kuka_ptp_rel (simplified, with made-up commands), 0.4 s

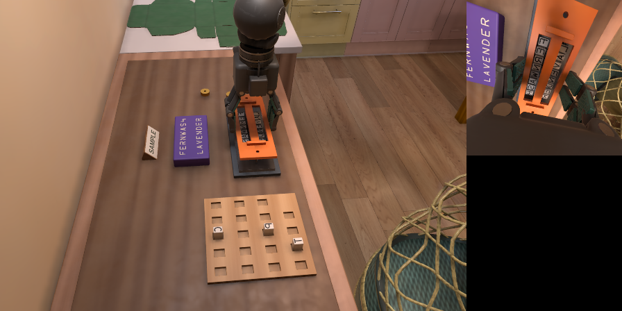R joints 116 24 58 107 -72 -64 -33, 686 -1 68, 1 0 -100, -97 -25 -1, 73. Torso joints 527. Camera 630 606 555, 11 -71 -70, -99 -16 1

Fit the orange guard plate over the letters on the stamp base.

PTP_REL {A1 -0.21, A2 -0.17, A3 -0.23, A4 -0.02, A5 -0.21, A6 0.33, A7 0.14}
GRIP(64.5)
